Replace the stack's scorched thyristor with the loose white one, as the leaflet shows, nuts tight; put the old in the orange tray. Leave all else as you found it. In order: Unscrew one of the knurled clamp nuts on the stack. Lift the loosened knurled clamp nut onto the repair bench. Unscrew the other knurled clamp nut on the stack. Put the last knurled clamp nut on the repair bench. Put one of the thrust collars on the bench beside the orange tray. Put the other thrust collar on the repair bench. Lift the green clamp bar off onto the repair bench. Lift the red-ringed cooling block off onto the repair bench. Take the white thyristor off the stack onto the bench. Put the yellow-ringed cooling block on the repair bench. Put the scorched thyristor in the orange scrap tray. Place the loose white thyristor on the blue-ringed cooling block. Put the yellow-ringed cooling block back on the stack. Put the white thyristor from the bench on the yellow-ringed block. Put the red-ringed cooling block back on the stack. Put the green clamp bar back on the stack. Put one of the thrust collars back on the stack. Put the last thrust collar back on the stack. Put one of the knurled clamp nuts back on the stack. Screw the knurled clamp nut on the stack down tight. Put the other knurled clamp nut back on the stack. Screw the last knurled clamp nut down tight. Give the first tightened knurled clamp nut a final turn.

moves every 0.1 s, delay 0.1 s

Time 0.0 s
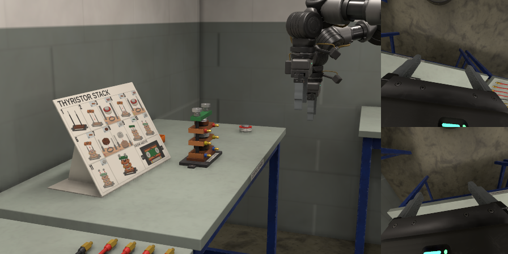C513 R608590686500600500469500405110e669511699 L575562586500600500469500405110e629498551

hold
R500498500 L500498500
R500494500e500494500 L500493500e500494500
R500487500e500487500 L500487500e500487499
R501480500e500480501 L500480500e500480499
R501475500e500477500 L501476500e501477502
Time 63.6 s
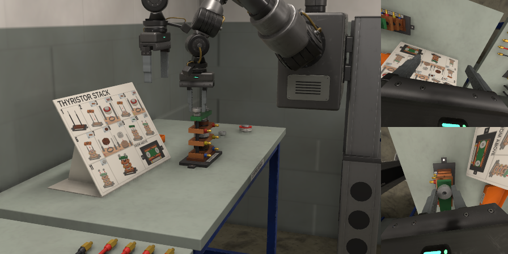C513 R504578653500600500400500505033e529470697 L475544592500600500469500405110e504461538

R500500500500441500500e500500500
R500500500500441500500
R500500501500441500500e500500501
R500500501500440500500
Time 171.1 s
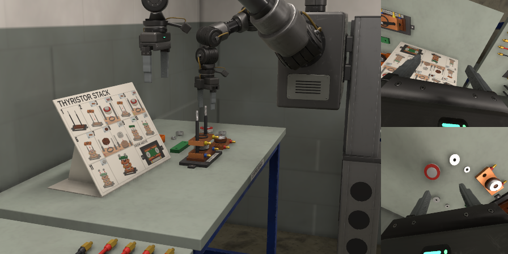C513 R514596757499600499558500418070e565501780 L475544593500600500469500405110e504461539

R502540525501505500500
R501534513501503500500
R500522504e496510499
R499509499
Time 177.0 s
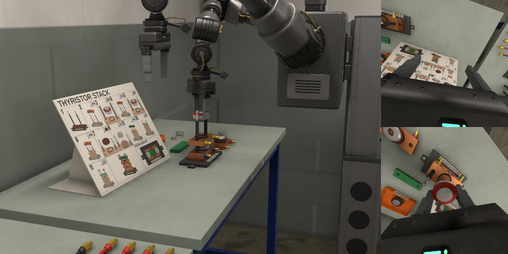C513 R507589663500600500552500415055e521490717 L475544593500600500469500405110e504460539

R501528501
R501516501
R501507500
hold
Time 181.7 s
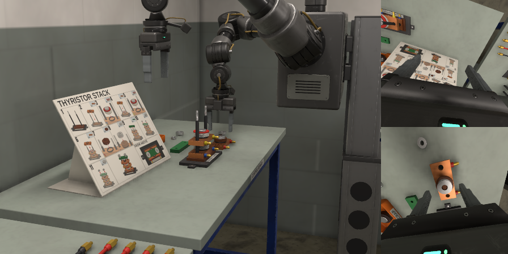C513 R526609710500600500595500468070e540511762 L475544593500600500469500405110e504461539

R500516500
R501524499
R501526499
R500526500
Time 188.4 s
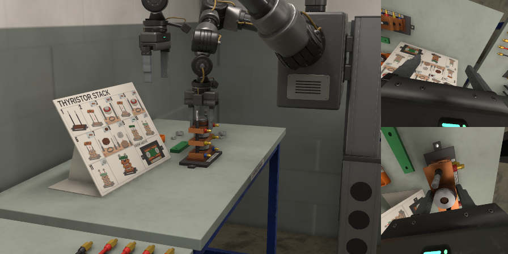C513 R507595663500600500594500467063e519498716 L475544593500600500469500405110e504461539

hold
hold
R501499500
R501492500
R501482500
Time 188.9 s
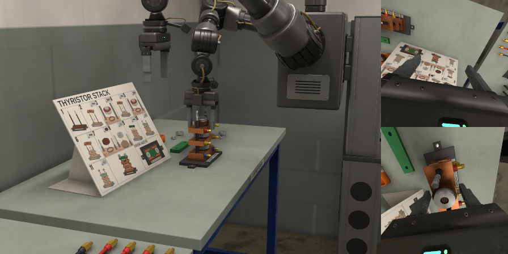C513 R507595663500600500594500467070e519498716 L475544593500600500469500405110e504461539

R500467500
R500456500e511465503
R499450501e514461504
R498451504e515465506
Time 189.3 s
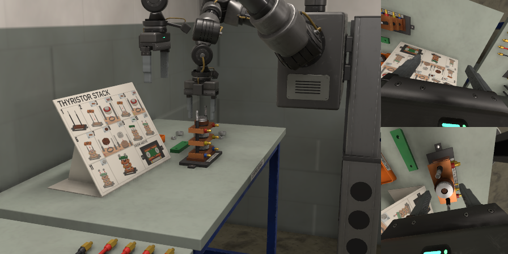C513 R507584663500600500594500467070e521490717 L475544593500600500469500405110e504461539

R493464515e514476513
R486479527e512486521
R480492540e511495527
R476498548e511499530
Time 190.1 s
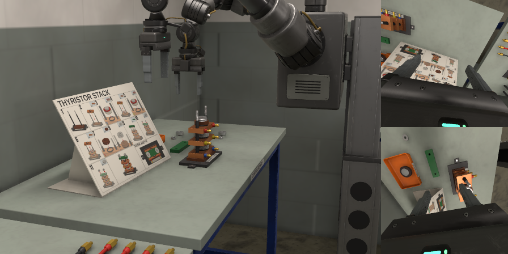C513 R495569687500600500594500467070e531480734 L475544593500600500469500405110e504461539

R486520527
R492535515
R497548505
R499553501e488533501
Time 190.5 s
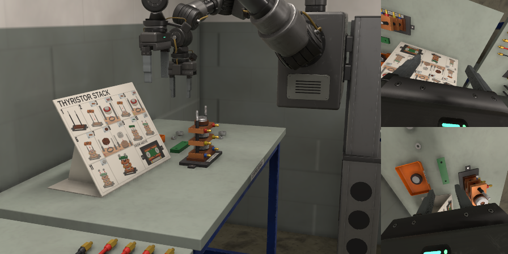C513 R489576699500600500594500467050e531486739 L475544593500600500469500405110e504461539

R500556500e488535499
R500555500e489536498
R501552500e491535498
R501546500
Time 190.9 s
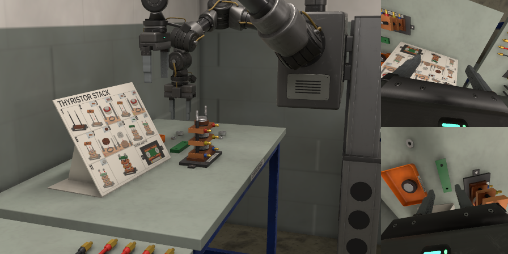C513 R488598700500600500594500467050e526500739 L475544593500600500469500405110e504461539

R500534500
R500521500
R500509500
hold
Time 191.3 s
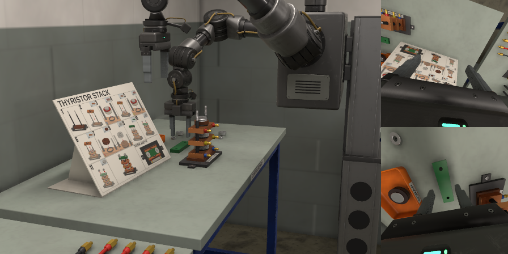C513 R488612700500600500594500467050e524510738 L475544593500600500469500405110e504461539

hold
hold
R500505499
R500511499
R500517499
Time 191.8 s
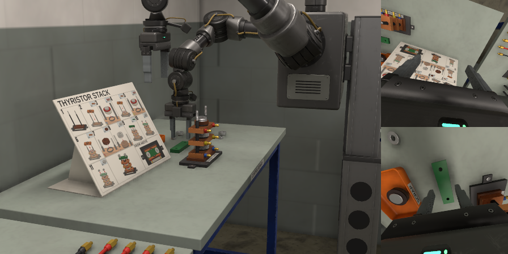C513 R488613700500600500594500467050e524511738 L475544593500600500469500405110e504461539

R500519500
R500518500
R500515501
R500509500
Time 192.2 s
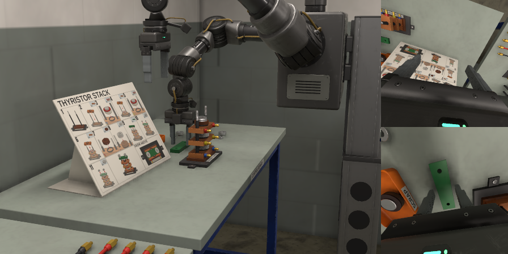C513 R488620699500600500594500467050e523516737 L475544593500600500469500405110e504461539

hold
hold
R500500500500500500460
R500500500500500500460
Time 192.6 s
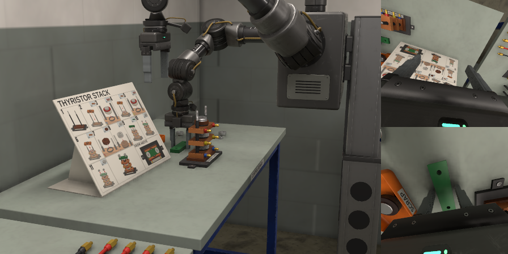C513 R488623699500600500594500467050e523518736 L475544593500600500469500405110e504461539

R500500500500500500460
R501499500500500500461
hold
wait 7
R500490500
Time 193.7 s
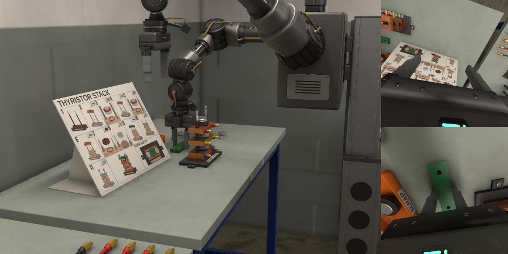C513 R488623699500600500594500467036e523518736 L475544593500600500469500405110e504461539

R500480500
R499464500e503473503
R500451500e505463503
R500442499e508458505
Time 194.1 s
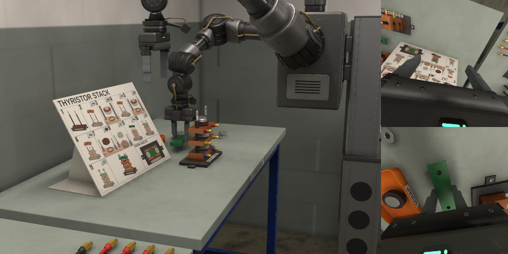C513 R488614699500600500594500467036e523513737 L475544593500600500469500405110e504461539

R501440500e510458504
R501441500e511459502
R500440500e512459501
R500440500e513461500
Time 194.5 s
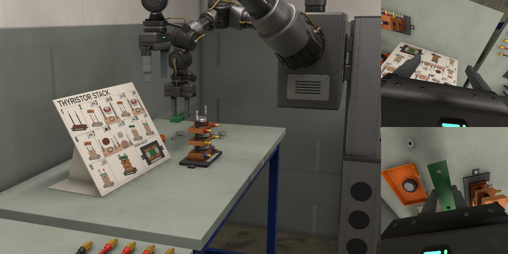C513 R488591699500600500594500467036e527497739 L475544593500600500469500405110e504461539

R501443498e513463498
R505453492e510470494
R509466482e506477491
R516482468e499488486
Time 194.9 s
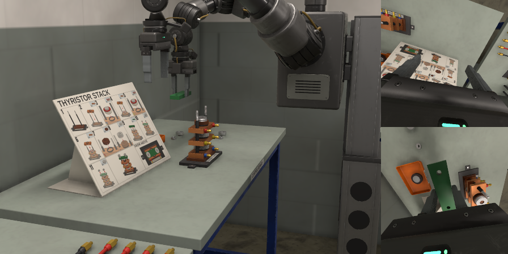C513 R489571698500600500594500467036e532483739 L475544593500600500469500405110e504461539

R522492457e494494481
R527498450e492496476
R527499449e491496472
R527499449e490497470
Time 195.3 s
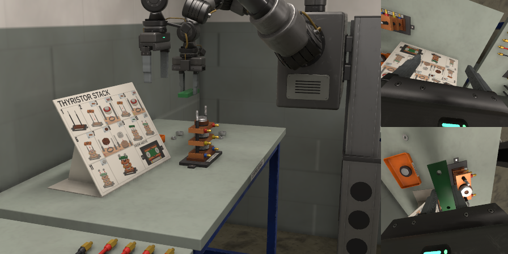C513 R498569681500600500594500467036e530480732 L475544593500600500469500405110e504461539

R525500453e490499470
R519508465e490505475
R512516478e491511483
R506517490e493511492
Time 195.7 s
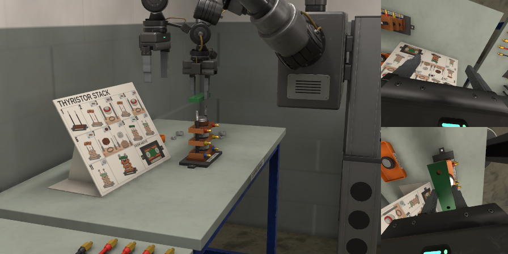C513 R507571665500600500594500467036e526480720 L475544592500600500469500405110e504461539

R502513497
R500506500
hold
hold
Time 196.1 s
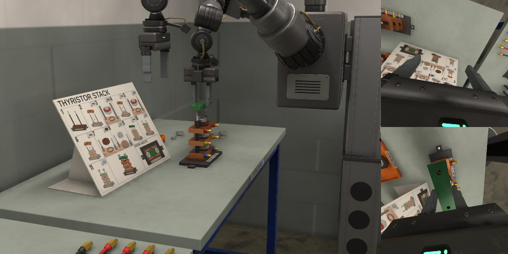C513 R507576663500600500594500467036e524483718 L475544593500600500469500405110e504461539

hold
hold
R500500501
R501502501
R501503501
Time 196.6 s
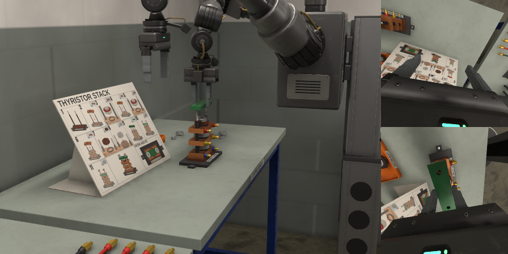C513 R507576663500600500594500467036e524484718 L475544593500600500469500405110e504461539

R501503500
R500501500
hold
hold
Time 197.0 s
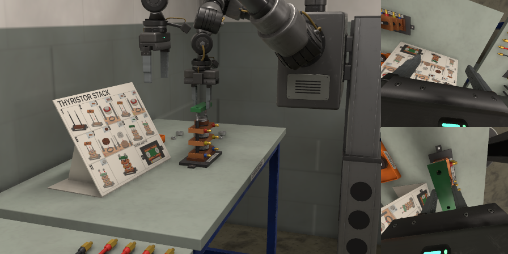C513 R508578663500600500594500467036e523485718 L475544593500600500469500405110e504461539

hold
R501503500
R501508500
R501513500
R500513500
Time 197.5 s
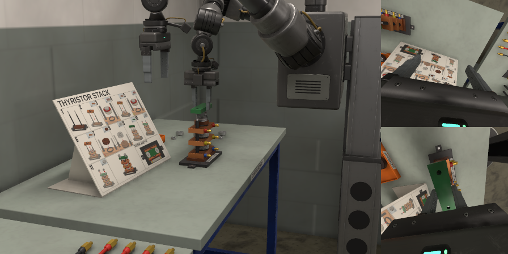C513 R508579663500600500594500467036e523486718 L475544593500600500469500405110e504461539

R500511500
R500507500
R501503500
R501500500
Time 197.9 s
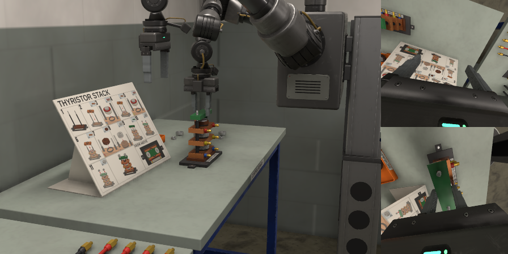C513 R507584663500600500594500467036e521490718 L475544593500600500469500405110e504461539

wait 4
R501499500
hold
hold
R500501500500500500514
hold
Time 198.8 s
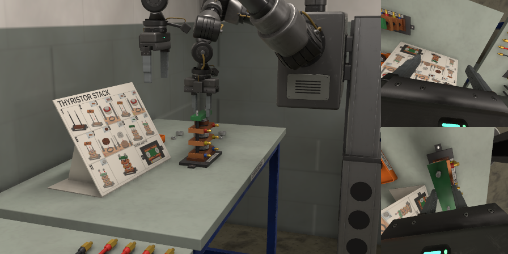C513 R508585663500600500594500467036e521490718 L475544593500600500469500405110e504461539

hold
hold
R501495500
R501487500
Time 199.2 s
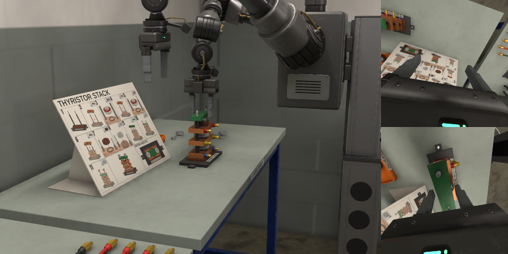C513 R508585663500600500594500467050e521491717 L475544593500600500469500405110e504461539

R500475501
R500465502
R503464510e515471511
R507473523e516478522
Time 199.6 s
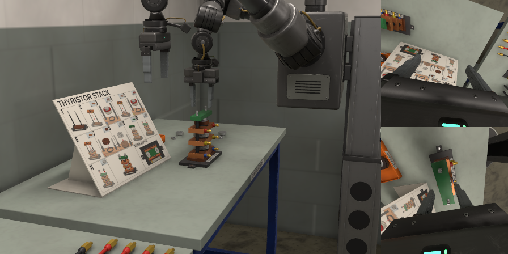C513 R508574664500600500594500467050e524485719 L475544593500600500469500405110e504461539

R511486538e517488535
R513495548e519496545
R515499555
R516500556
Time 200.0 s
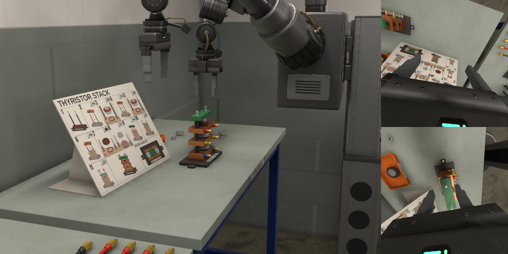C513 R512569679500600500594500467050e530479731 L475544592500600500469500405110e504461538

R516502555
R516506554
R515513552500500500486e528510543
R514521551
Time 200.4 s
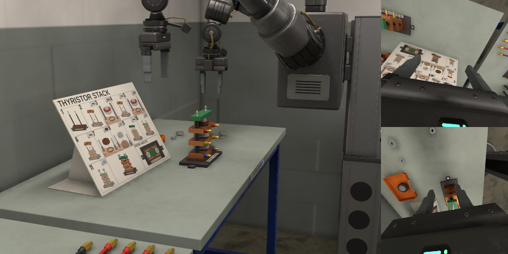C513 R518571700500600500594500467050e541480751 L475544592500600500469500405110e504461538

R513529547
R512535543
R512538540
R511540539
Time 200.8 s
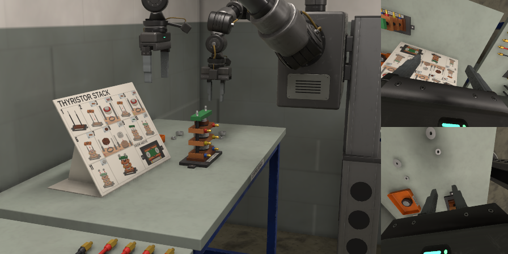C513 R523582719500600499594500467036e551489766 L475544593500600500469500405110e504461538

R511541538501500500500e519530523
R510542537e520529522
R508544531e514530515
R506544520
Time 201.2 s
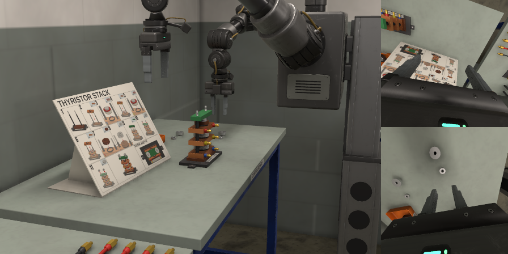C513 R527599734500600500594500467036e558501776 L475544593500600500469500405110e504461538

R503539510
R501526503
R500514501
R500505499
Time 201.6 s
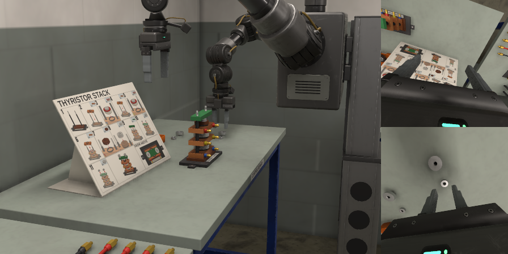C513 R528612737500600500594500467036e560512779 L475544593500600500469500405110e504461539

hold
hold
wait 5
R499500500
hold
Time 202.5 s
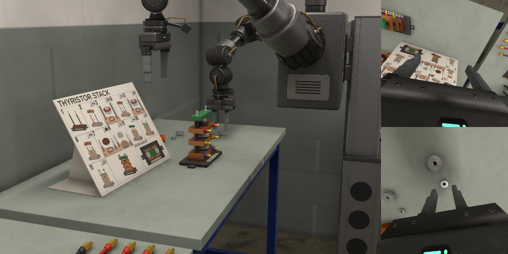C513 R528613737500600500594500467036e560513779 L475544593500600500469500405110e504461539

hold
hold
R500505500
R500510500
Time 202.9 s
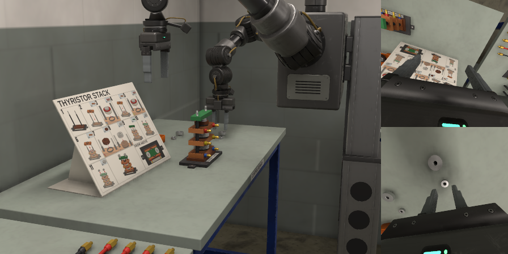C513 R528613737500600500594500467036e560513779 L475544593500600500469500405110e504461539

R500516501
R500519501
R500519500
R500515500
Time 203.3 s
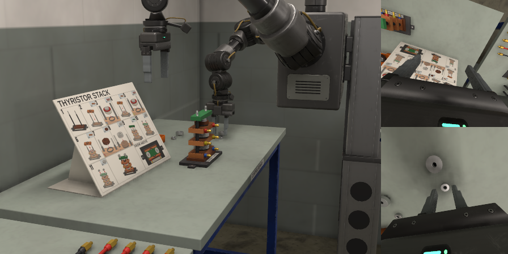C513 R528620737500600500594500467036e559517779 L475544593500600500469500405110e504461539

R500508500
hold
hold
R500500500500500500464
R500500500
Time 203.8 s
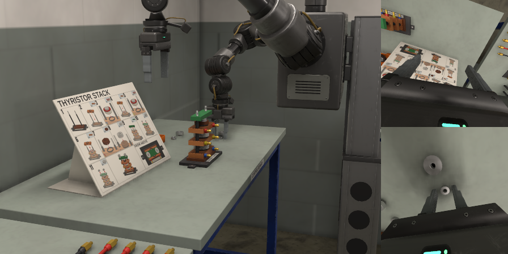C513 R528623737500600500594500467036e558520778 L475544593500600500469500405110e504461539

hold
hold
hold
hold
